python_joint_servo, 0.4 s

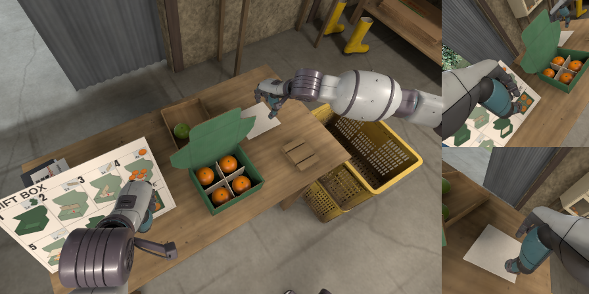R joints 60 54 -56 97 37 -66 53, 757 -345 113, 0 -1 -100, 98 -19 0, 42, tips 21 15 153, 21 101 154, 9 54 92. L joints 49 46 -24 117 60 -83 5, 645 232 275, 1 -1 -100, -82 58 -1, 14, tips 22 -41 153, 30 -75 154, 6 -75 155. Torso joints 536. Base. Camera 424 229 910, 34 -35 -87, -66 -75 5
right.servo_j([1.056, 0.938, -0.982, 1.699, 0.640, -1.147, 0.930])
right.gripper.move(0.042)
right.move_thumb(0.021, 0.015, 0.153)
right.move_index(0.021, 0.101, 0.154)
right.move_middle(0.009, 0.054, 0.092)
left.servo_j([0.849, 0.812, -0.416, 2.035, 1.046, -1.447, 0.096])
left.gripper.move(0.014)
left.move_thumb(0.022, -0.041, 0.153)
left.move_index(0.030, -0.075, 0.154)
left.move_middle(0.006, -0.075, 0.155)
torso.move(0.536)
base.move(0.000, 0.000, 0.000)

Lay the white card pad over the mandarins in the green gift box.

right.servo_j([1.056, 0.940, -0.982, 1.705, 0.639, -1.152, 0.933])
right.gripper.move(0.043)
right.move_index(0.022, 0.101, 0.154)
right.move_middle(0.009, 0.054, 0.093)
left.servo_j([0.846, 0.816, -0.412, 2.038, 1.049, -1.446, 0.095])
left.move_thumb(0.021, -0.041, 0.153)
left.move_index(0.029, -0.075, 0.154)
left.move_middle(0.006, -0.076, 0.155)
base.move(0.001, -0.001, 0.001)
